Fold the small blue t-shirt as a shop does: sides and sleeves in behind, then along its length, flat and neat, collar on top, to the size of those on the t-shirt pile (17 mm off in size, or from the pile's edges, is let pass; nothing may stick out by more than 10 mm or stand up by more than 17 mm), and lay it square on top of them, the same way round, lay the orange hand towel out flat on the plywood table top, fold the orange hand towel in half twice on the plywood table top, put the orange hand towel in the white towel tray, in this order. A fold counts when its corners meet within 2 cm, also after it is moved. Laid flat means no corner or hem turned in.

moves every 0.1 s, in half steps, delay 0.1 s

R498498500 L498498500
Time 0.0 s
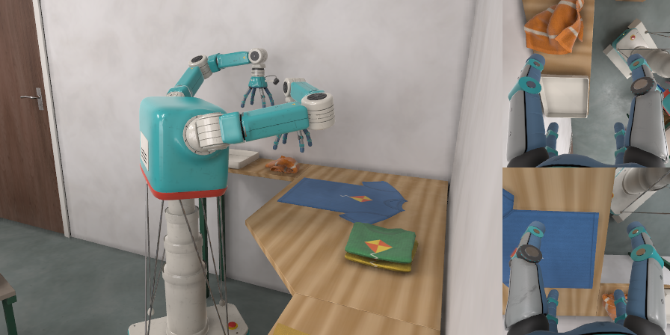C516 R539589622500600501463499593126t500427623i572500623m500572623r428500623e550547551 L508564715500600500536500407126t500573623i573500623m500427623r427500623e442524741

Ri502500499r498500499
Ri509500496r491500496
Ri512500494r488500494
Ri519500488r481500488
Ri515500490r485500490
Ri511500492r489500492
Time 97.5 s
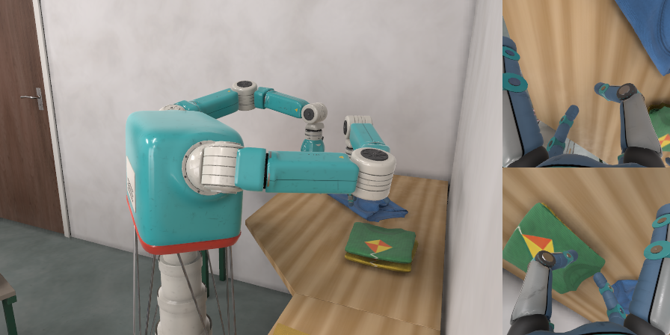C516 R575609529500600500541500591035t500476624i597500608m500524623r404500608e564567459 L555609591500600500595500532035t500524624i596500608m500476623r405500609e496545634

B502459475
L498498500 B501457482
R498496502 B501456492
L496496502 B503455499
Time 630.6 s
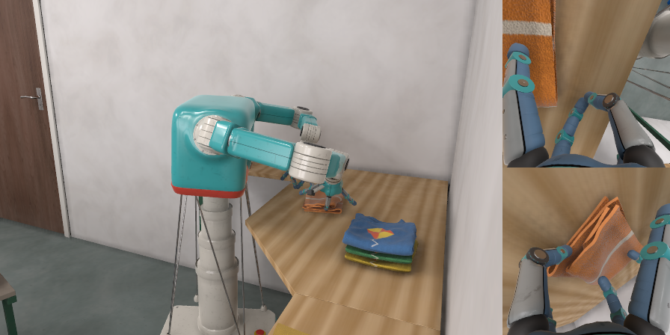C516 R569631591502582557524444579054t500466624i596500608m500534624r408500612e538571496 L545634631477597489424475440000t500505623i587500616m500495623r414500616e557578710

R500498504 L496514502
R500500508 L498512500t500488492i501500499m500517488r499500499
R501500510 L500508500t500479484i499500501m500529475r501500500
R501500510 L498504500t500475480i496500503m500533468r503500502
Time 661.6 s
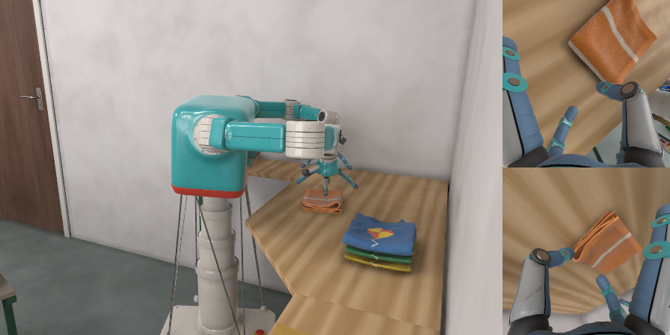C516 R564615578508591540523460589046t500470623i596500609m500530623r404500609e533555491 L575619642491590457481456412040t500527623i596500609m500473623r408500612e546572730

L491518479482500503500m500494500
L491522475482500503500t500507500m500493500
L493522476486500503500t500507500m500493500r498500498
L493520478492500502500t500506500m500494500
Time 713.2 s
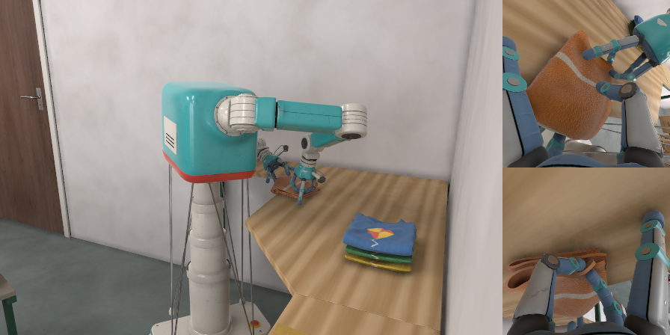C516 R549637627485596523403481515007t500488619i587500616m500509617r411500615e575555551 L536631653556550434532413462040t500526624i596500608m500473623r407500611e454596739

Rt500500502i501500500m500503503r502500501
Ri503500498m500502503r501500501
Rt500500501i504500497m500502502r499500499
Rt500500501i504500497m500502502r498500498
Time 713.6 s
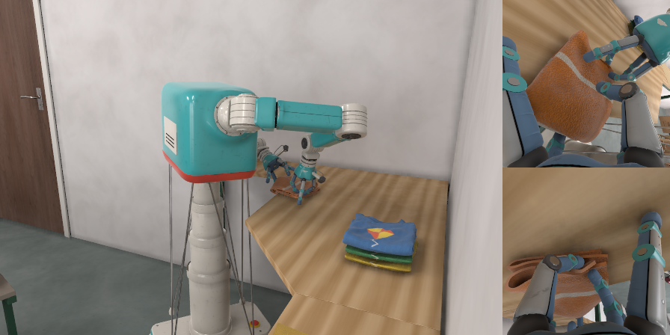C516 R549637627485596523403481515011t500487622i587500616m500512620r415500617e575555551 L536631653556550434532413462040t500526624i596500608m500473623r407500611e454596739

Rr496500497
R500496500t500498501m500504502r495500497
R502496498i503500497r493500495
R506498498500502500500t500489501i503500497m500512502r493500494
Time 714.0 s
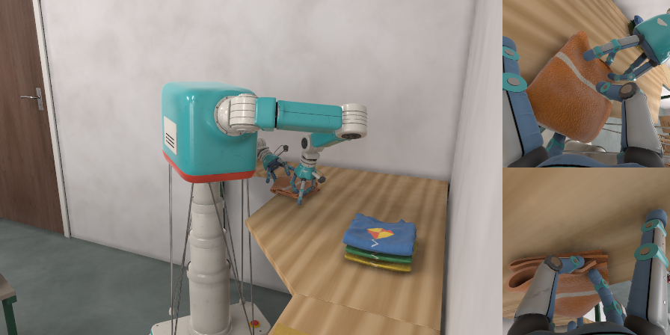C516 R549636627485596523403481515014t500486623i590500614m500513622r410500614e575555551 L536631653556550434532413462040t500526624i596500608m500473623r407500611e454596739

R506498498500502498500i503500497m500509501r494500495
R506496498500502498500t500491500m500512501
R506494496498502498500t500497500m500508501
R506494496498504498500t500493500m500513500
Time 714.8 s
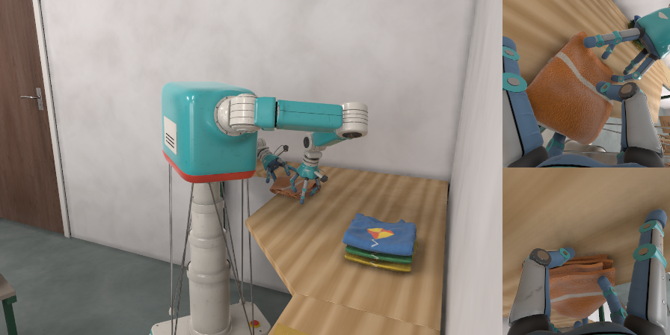C516 R552635625487596523403482519050t500470623i590500614m500533623r404500609e575553549 L536631653556550434532413462040t500526624i596500608m500473623r407500611e454596739

R500484494502504500500
R500478494502504502500
R500474492502504504500
R500472492500504504500
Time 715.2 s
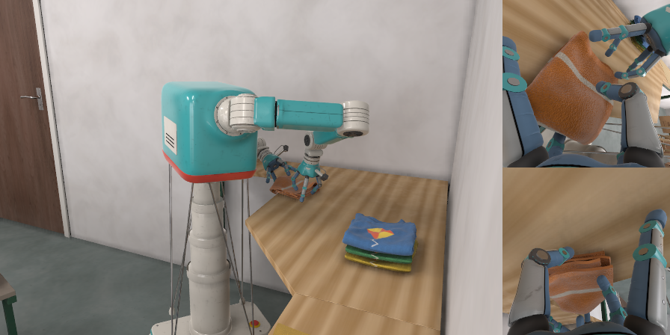C516 R552632624486596524404481522048t500469623i590500614m500531623r404500609e576551546 L536631653556550434532413462040t500526624i596500608m500473623r407500611e454596739

R499472490500506504500
R499472490502510504500
R497472488502512506500
R493474486502516508500
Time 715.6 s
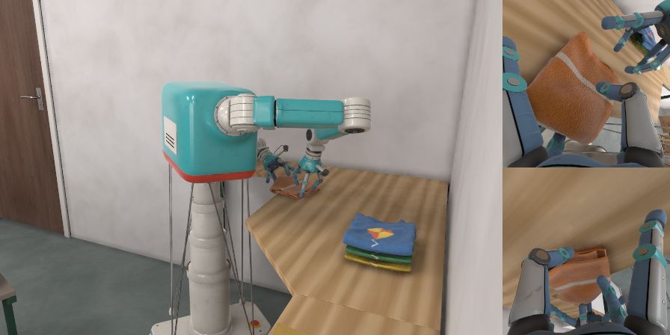C516 R552627622485596525406478526048t500469623i590500614m500531623r404500609e576549543 L536631654556550434532413462040t500526624i596500608m500473623r407500611e454596739

R491476483501520510500
R489476481503526510500e496486470
R487476479503528510500
R489478479501524510500
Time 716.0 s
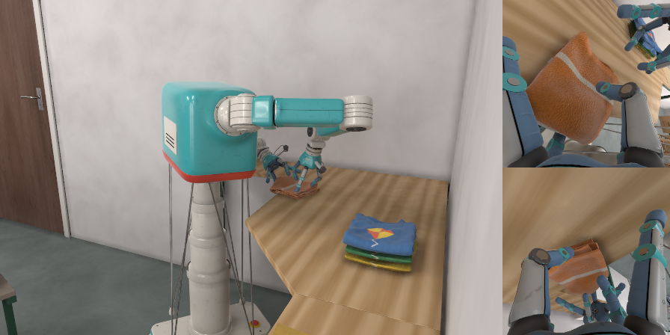C516 R551622619482594529413472540048t500469623i590500614m500531623r404500609e575546537 L536631654556550434532413462040t500526624i596500608m500473623r407500611e454595739

R491484483502520508500
R494490492502512504500
R496496496500506502500
hold
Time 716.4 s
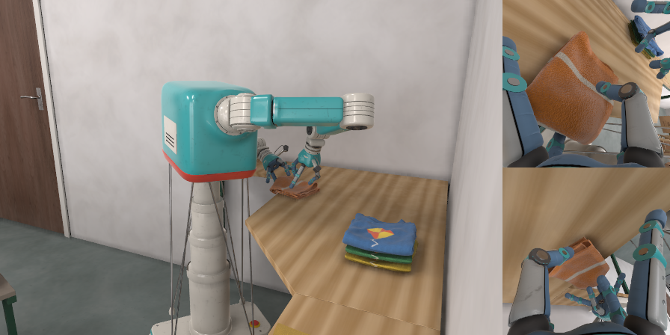C516 R549619616482593533421466552048t500469623i590500614m500531623r404500609e574545532 L536632653556550434532413462040t500526624i596500608m500473623r407500611e454595739

R498498500
Lt500497500m500502500
Lt500494500m500505500
Lt500494500m500505500
Lt500494500m500506500
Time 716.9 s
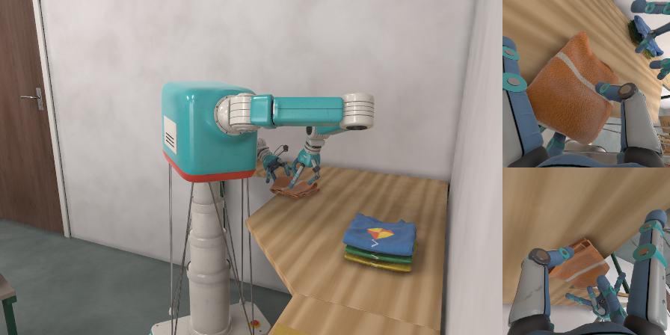C516 R549619616482593533422466552048t500469623i590500614m500531623r404500609e574545532 L536631653556550434532413462034t500523624i596500608m500475623r407500611e454595739

Lt500494500m500506500
Lt500494500m500506500
Lt500494500m500506500
Lt500494499m500506499
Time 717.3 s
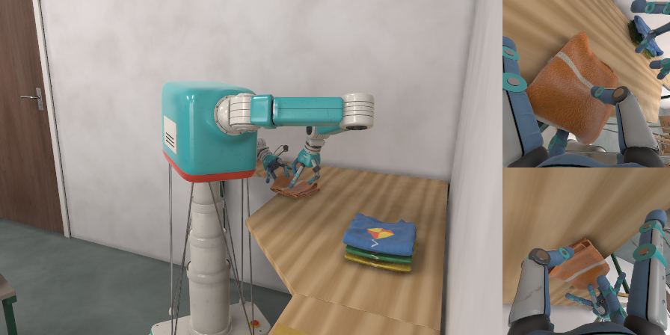C516 R549619616482593533422466552048t500469623i590500614m500531623r404500609e574545532 L536631653556550434532413462022t500516624i596500608m500481624r407500611e454595739

Lt500494499m500506499
Lt500494500m500506500
Lt500495500m500506500
Lt500494500m500506500
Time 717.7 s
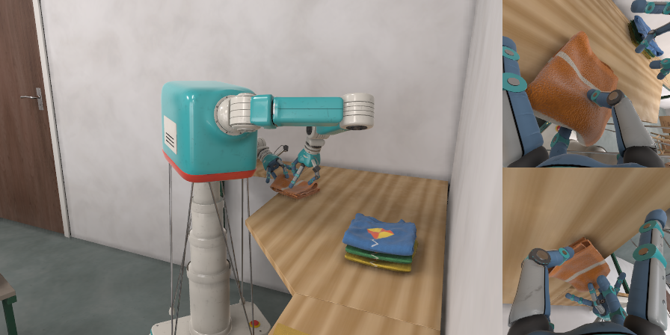C516 R549619616482593533422466552048t500469623i590500614m500531623r404500609e574545532 L536631653556550434532413462011t500510624i596500608m500486624r406500611e454595739

Lt500493499m500508499
Lt500492498m500509498
Lt500493497m500509496
Lt500482489i498500502m500525485r499500499
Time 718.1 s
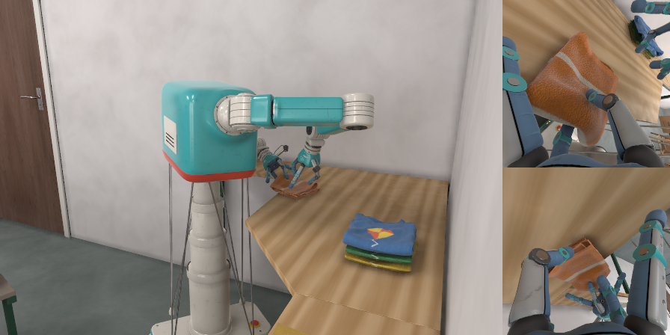C516 R549619616482593533422466552048t500469623i590500614m500531623r404500609e574545532 L536631653556550434532413462008t500508626i596500608m500487626r406500611e454595739

Lt500472480i496500503m500537471r502500501
Lt500468475i495500504m500541463r504500503
Lt500469475i495500504r505500504
Li495500504r503500503
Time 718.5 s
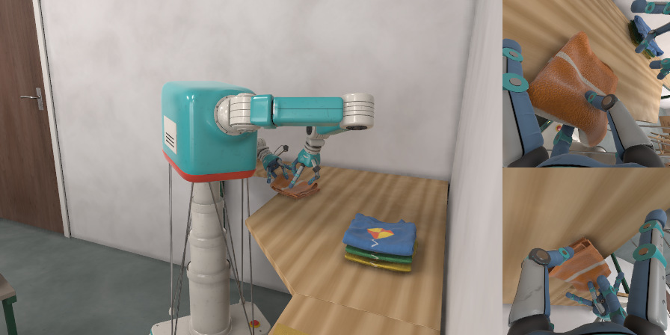C516 R549619616482593533422466552048t500469623i590500614m500531623r404500609e574545532 L536631653556550434532413462005t500506625i592500611m500489625r411500615e454595739

Li495500504r502500501
Li494500504r502500501
Li494500504r503500502
Li494500503r505500503
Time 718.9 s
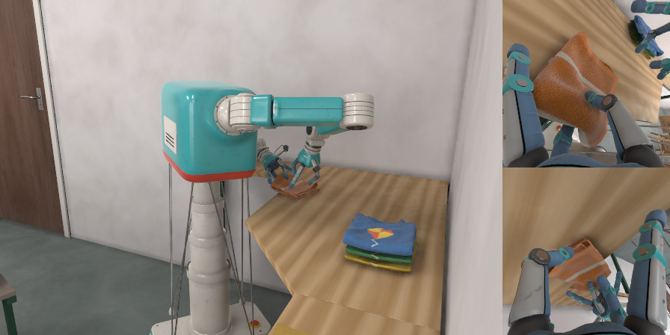C516 R549619616482593533422466552048t500469623i590500614m500531623r404500609e574545532 L536631653556550434532413462005t500506625i586500616m500489625r415500617e454595739

L500492498502500502500i494500503
L502486496506500506500i494500503r502500501
L504478492512500509500r502500501
L507470490515500513500i497500502r502500501
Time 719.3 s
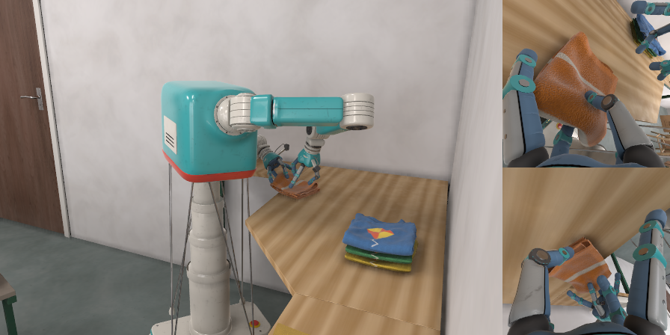C516 R549619616482593533422466552048t500469623i590500614m500531623r404500609e574545532 L537630653555553436535415460005t500506625i580500619m500488625r419500620e455595739

L509464490517500515500i497500502
L509460490519500515500t500470476i497500502r502500501
L504470492513500511500
hold
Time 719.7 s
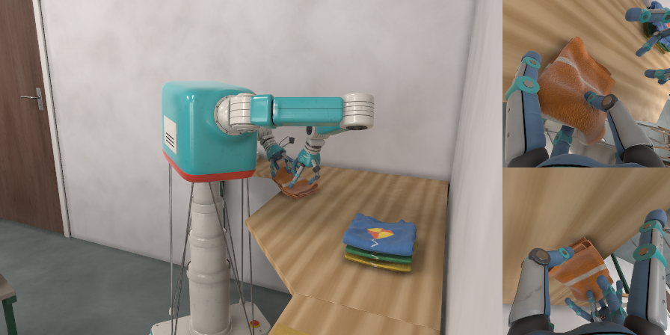C516 R549619616482593533422466552048t500469623i590500614m500531623r404500609e574545532 L539623651548567444544426449004t500506624i576500622m500488625r421500621e467591737

L498496500502500502500r501500500
hold
L500498498r501500500
Lr502500501
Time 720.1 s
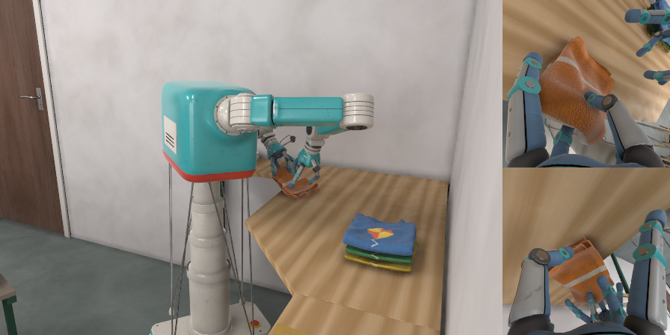C516 R549619616482593533422466552048t500469623i590500614m500531623r404500609e574545532 L538623651547568444544427448004t500506624i576500622m500488625r422500621e467591737

hold
L498496500r502500501
L502484496506500504500
L507468490513500513500
L511456487519500517500
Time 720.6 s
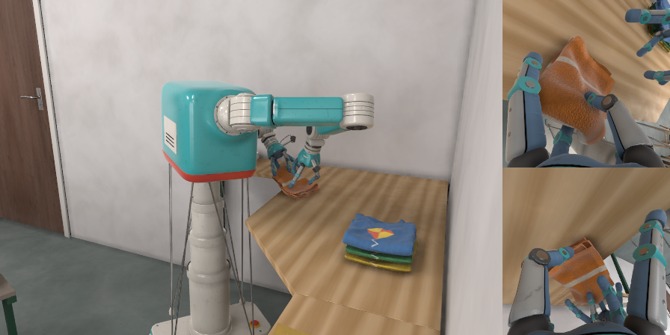C516 R549619616482593533422466552048t500469623i590500614m500531623r404500609e574545532 L539622651547570445545428447004t500506624i576500622m500488625r424500622e469590737

L513452487523500519500
L509450488523500517500
L505448490521500517500
L502448494517500515500
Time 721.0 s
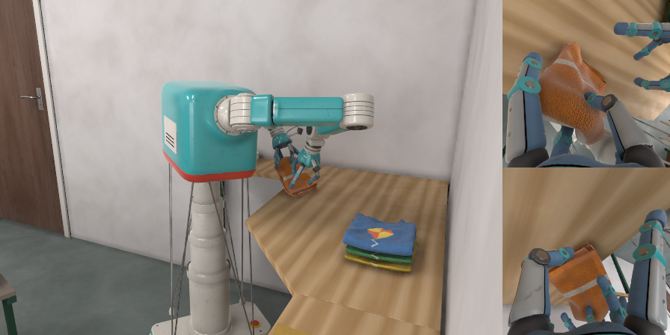C516 R549619616482593533422466552048t500469623i590500614m500531623r404500609e574545532 L541613649536583457554444437004t500505624i576500622m500488625r424500622e485581733

L500446498515500513500
L498446500513500513500m500542462
L496444502513500511500
L496452502512500509500t500472477
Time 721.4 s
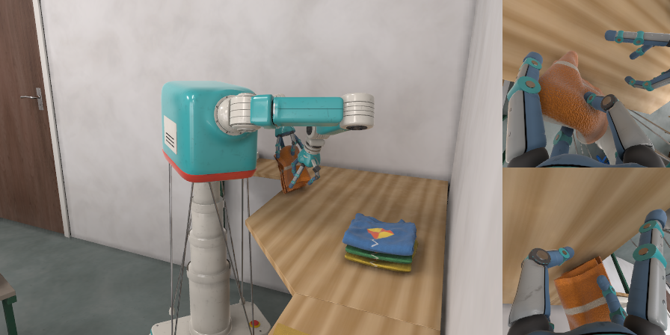C516 R549619616482593533422466552048t500469623i590500614m500531623r404500609e574545532 L541601649526591469559460431004t500505624i576500622m500487626r424500622e497568728

L496462502508500506500
L496476502
hold
hold
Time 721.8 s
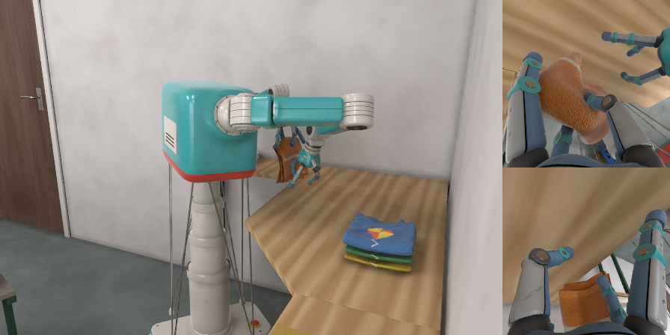C516 R549619616482593533422466552048t500469623i590500614m500531623r404500609e574545532 L540595649523594474561465429004t500504623i576500622m500487626r424500622e499563727

hold
hold
hold
hold
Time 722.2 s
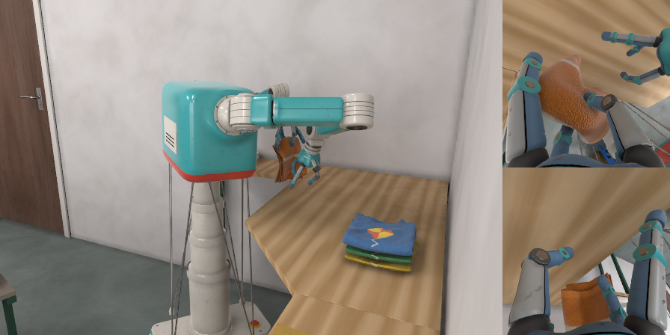C516 R549619616482593533422466552048t500469623i590500614m500531623r404500609e574545532 L540595649523594474561465429004t500504623i576500622m500487626r424500622e499563727

hold
hold
hold
hold
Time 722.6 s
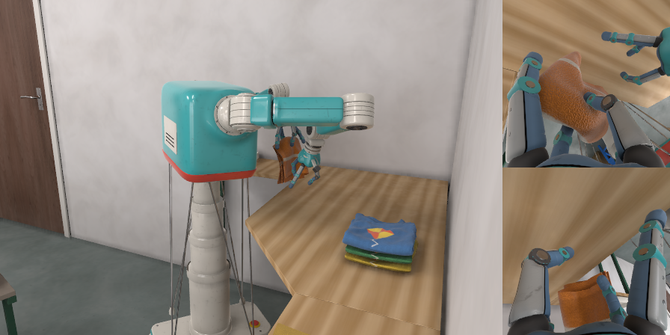C516 R549619616482593533422466552048t500469623i590500614m500531623r404500609e574545532 L540595649523594473561465429004t500504623i576500622m500487626r424500622e499563727

hold
hold
hold
hold
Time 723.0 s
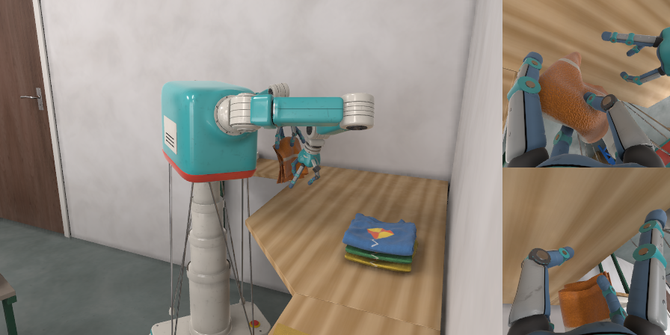C516 R549619616482593533422466552048t500469623i590500614m500531623r404500609e574545532 L540595649523594473561465429004t500504623i576500622m500487626r424500622e499563728

hold
hold
hold
hold
